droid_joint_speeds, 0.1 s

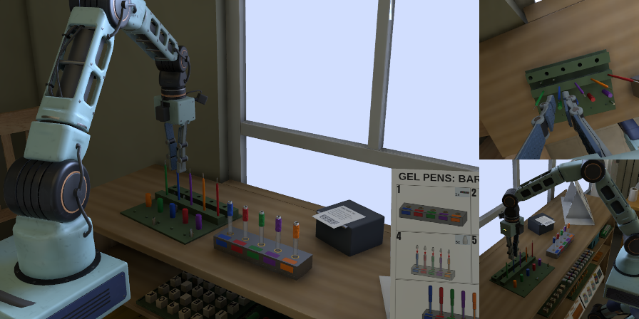R joints -14 31 2 90 -1 58 26, 542 149 132, 0 0 -100, -15 -99 0, 18. Torso joints 283. Camera -509 -759 644, 78 52 -34, 56 -83 -1

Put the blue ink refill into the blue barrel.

[0.00, 0.01, 0.00, 0.00, 0.00, -0.01, 0.00, 0.87, 0.000]
